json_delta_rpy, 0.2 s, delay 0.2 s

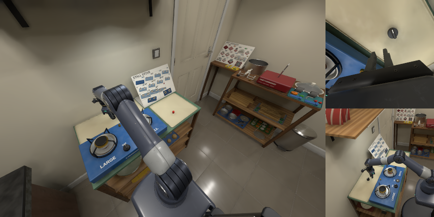R 679 42 96, -1 0 -100, 84 -54 -1, 22. Base. Camera 4 101 729, 54 -46 -71, -64 -76 0

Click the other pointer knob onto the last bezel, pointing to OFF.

{"arm": {"position": {"x": 18.2, "y": -2.5, "z": -6.6}, "rotation": {"roll": 0.0, "pitch": -0.1, "yaw": 3.5}}}
